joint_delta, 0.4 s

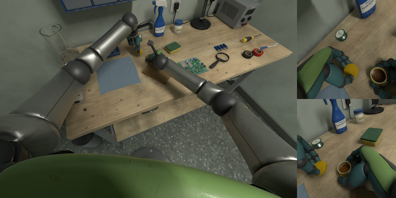R joints 57 6 -71 65 8 -47 120, 723 96 15, 37 64 -67, 87 -49 1, 27, tips 17 16 125, 16 71 125, 6 45 63, -10 43 55, -22 42 50. L joints 65 18 -52 57 36 -76 50, 743 177 46, -10 -14 -99, -93 -33 14, 30, tips 14 -23 124, 24 -69 126, 6 -67 125, -10 -42 56, -22 -42 51. Camera 115 10 534, 49 8 -87, 16 -99 0

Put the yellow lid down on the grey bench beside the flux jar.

R500499500497501501500485t501523496i502479495m500500500r500499501l501500501 L484497484479500537506485t501486497i499506499m500505498r500499500l501501500
